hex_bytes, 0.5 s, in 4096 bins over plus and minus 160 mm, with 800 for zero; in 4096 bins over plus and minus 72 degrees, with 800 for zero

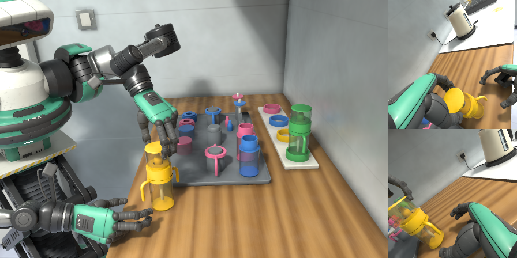R -164 470 614, 62 34 71, 76 0 -65, 74, tips 15 2 124, 24 91 125, 6 92 125, -10 40 66, -21 39 60. L -106 354 687, 0 100 0, -71 0 70, 49, tips 15 -16 124, 23 -80 125, 6 -79 125, -10 -43 56, -22 -42 51. Base. Camera 516, -2 41 91, 100 5 0

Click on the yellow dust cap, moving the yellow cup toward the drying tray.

8008008008008008003AE800800800800800800800800800800800800800800800800804870800800800A448007F17F480781E7F07F98137FC800800800800800800800800800
